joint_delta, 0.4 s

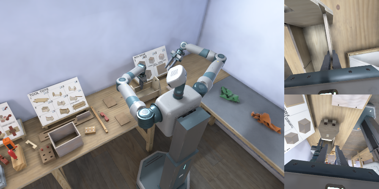R joints 104 72 -99 100 130 -75 -65, 550 -350 1183, 2 64 -77, -100 3 0, 32. L joints 82 -4 -95 62 85 -82 -25, 655 -122 955, 0 0 -100, 100 -3 0, 9. Torso joints 811. Base. Camera -550 711 2342, 57 -40 -71, -55 -83 3

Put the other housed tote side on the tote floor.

R498500499500500502499500 L486495483486496521494492 T502 B500500500
